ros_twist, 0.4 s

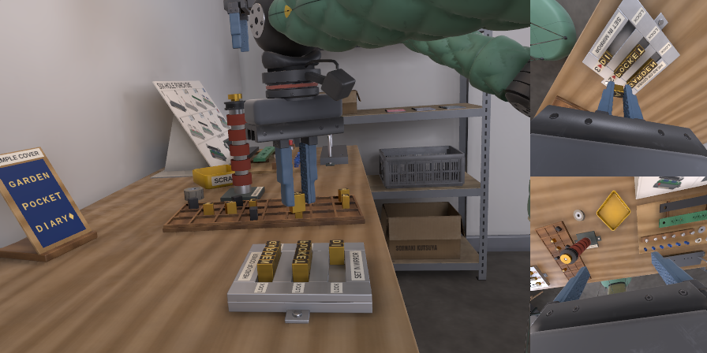R 766 -230 330, 0 0 -100, 0 -100 0, 110. L 632 312 97, 0 0 -100, 91 42 0, 17. Camera 610 861 234, 11 -97 -20, -99 -10 -7

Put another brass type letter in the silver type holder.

right_twist: {linear: {x: -0.001, y: -0.001, z: 0.000}, angular: {x: 0.00, y: 0.00, z: 0.00}}
right_gripper: {position: 0.110}
left_twist: {linear: {x: -0.092, y: 0.101, z: -0.074}, angular: {x: 0.01, y: 0.00, z: -1.00}}
left_gripper: {position: 0.000}
